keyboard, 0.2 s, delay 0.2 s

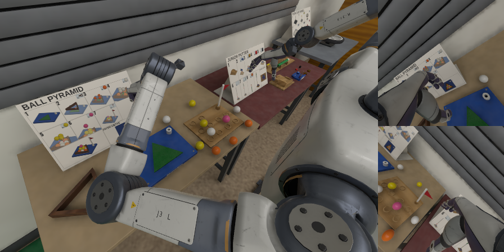R 386 433 763, 0 100 0, -80 0 60, 96, tips 15 -12 123, 21 106 124, 4 106 125, -13 107 122, -28 104 102. L -134 439 501, 0 100 0, 74 0 -67, 60, tips 15 -9 124, 24 -82 126, 6 -85 125, -10 -40 66, -21 -39 60. Base. Camera 691, 4 74 67, 100 -6 0

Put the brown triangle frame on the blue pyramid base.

L> a23 f21 s34 e5 x11 thumb 0 7 1 index 1 0 1 middle 0 2 1 ring 0 -1 1
